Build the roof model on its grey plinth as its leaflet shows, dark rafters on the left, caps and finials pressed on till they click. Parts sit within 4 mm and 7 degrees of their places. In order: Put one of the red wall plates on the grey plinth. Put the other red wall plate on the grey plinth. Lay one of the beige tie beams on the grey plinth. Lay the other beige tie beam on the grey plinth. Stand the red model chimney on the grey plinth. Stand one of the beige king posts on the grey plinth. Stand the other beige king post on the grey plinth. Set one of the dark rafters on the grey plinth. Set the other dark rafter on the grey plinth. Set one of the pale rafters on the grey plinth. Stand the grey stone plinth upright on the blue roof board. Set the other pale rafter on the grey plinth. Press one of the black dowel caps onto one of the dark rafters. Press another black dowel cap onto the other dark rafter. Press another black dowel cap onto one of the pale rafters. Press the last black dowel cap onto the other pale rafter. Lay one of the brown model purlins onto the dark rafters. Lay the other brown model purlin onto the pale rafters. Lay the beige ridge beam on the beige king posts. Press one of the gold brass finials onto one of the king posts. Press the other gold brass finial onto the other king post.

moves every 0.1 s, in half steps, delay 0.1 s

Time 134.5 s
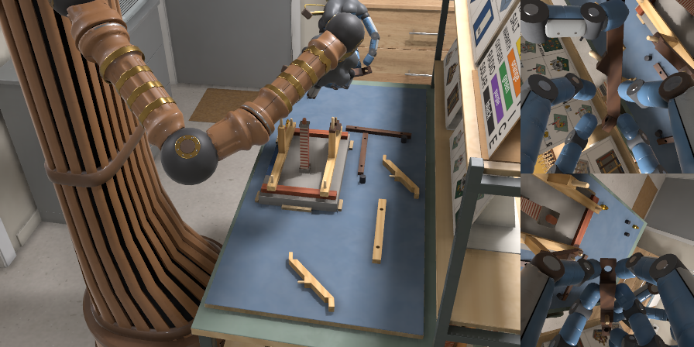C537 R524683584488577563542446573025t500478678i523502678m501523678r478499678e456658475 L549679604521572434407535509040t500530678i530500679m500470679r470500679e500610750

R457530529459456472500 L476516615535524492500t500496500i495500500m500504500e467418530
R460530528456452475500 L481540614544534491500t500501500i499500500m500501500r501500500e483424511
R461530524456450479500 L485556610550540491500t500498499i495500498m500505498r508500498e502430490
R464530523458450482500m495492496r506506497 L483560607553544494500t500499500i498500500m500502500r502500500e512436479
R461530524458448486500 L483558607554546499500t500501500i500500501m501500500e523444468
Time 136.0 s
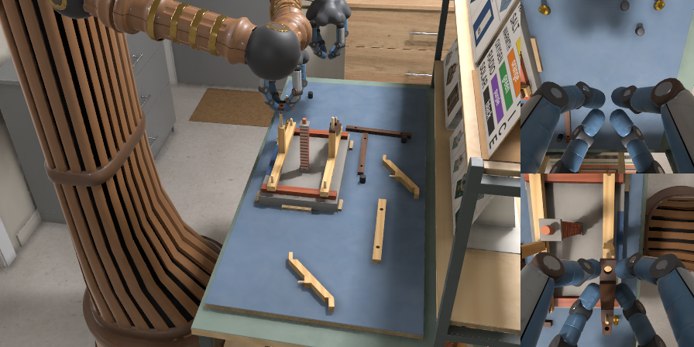C537 R502706596495597477445516582026t500478678i523502678m501523678r478499678e496626509 L539707669500600500446500584016t500519676i515500675m500484675r483500675e497583749

R496504499 Lt500505503i509500504r493500504
R493508495498500499500 Lt500504502
R494508493496502499500
R494508493
R496506494498500499500
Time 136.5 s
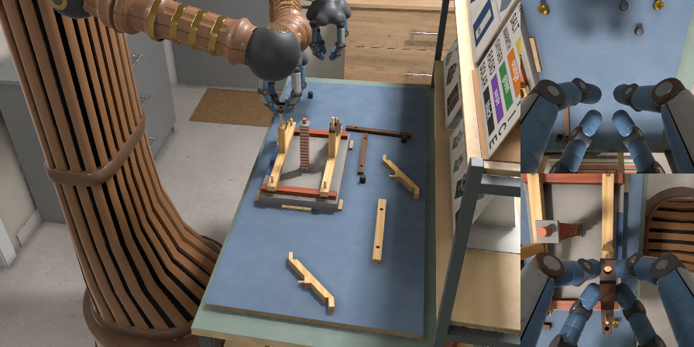C537 R502708595495597475446518582026t500478678i523502678m501523678r478499678e496627510 L539707670500600500446500584027t500524679i523500679m500477679r477500679e497583749

R497506497
R498506499500500500500
R498506499
R498504499
R496506499
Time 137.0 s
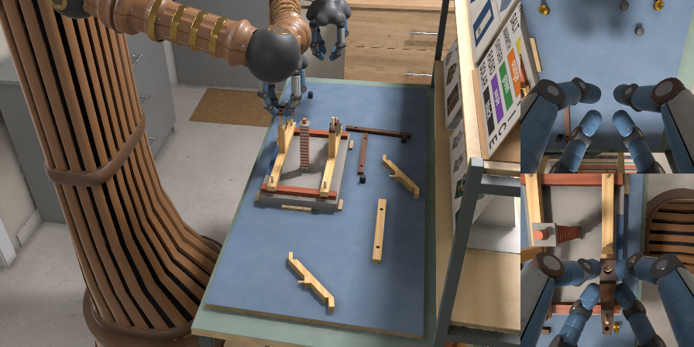C537 R501710595495597475445518582026t500478678i523502678m501523678r478499678e495628510 L539707669500600500446500584027t500524679i524500679m500477679r477500679e497583749

hold
hold
hold
R498508499
R499516497
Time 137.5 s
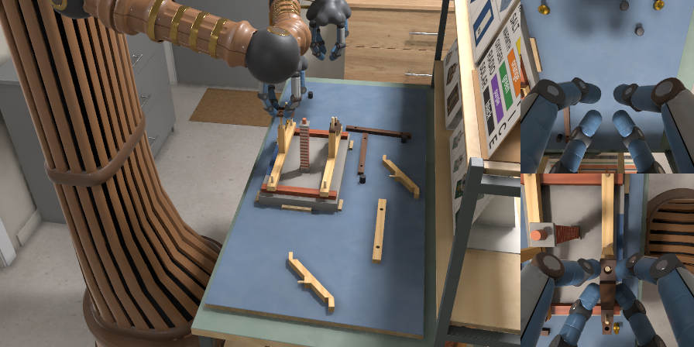C537 R501711595495597475445518582026t500478678i523501678m501523678r478499678e495629510 L539707669500600500446500584027t500524679i524500679m500477679r477500679e497583749

R497514497
R496506499
R498504499
R498504499
R498506499
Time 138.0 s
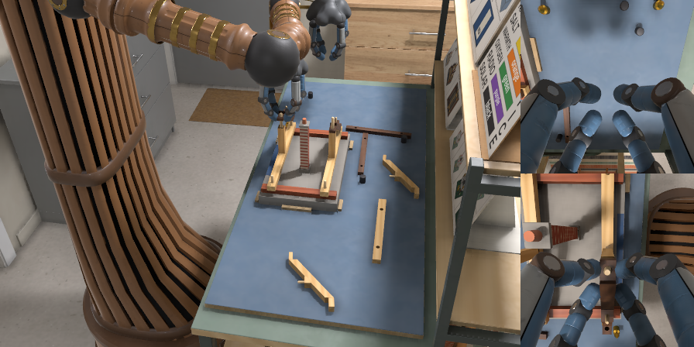C537 R501715595495597475445518582026t500478678i523501678m501523678r478499678e495630510 L539707669500600500446500584027t500524679i524500679m500477679r477500679e497583749

R496506499
R496506499
R496506499
R496504499
hold
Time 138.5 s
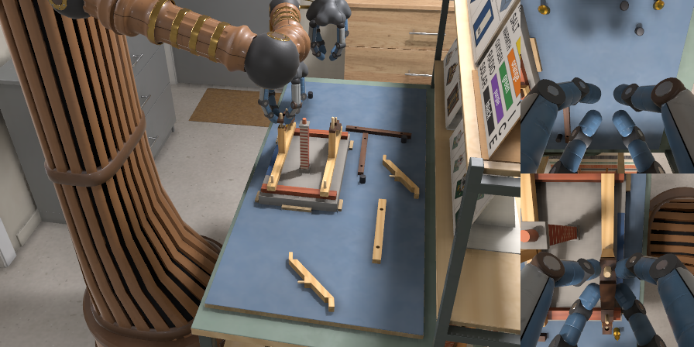C537 R501717595495597475446518582026t500478678i523502678m501523678r478499678e495631511 L539707669500600500446500584027t500524679i524500679m500477679r477500679e497583749

hold
R499510497
R499520497
R496518499503500499500
R496510499t501504498i494496497m496494497r504504498
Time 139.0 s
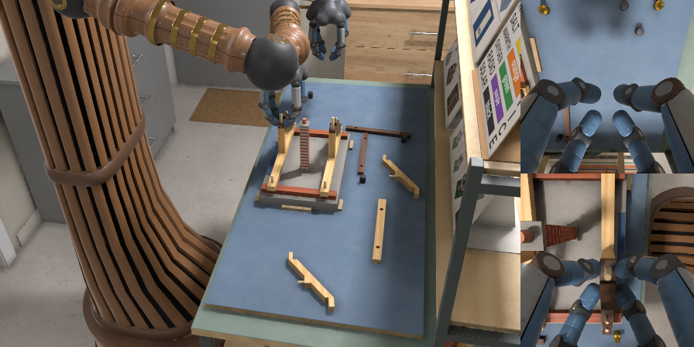C537 R501720595495597475445518582026t500478678i523502678m501523678r478499678e494633510 L539707669500600500446500584027t500524679i524500679m500477679r477500679e497583749

R496502499503500499500t500501499i498498499m498498499r502501499
Rt500499500i501500500m500501500r499500500
R498500499t500499500i501500500m500502500r499500500
Rt500498500i502500500r498501500
Rt500498500i502499500m499503500r497501500
